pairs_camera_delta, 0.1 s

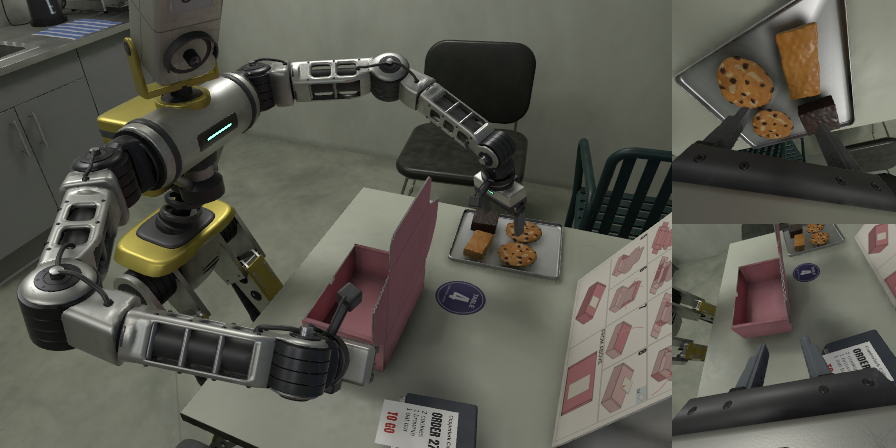R 24 183 765, 30 13 94, 93 16 -32, 45. L 384 -11 1198, 28 67 69, -51 -50 70, 92. Base. Camera 1521, -6 -82 -58

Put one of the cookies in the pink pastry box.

R: position x=+0 y=+0 z=+0 | L: position x=+0 y=+0 z=+0 | base forward=+11 left=+0 turn_left=-1.9
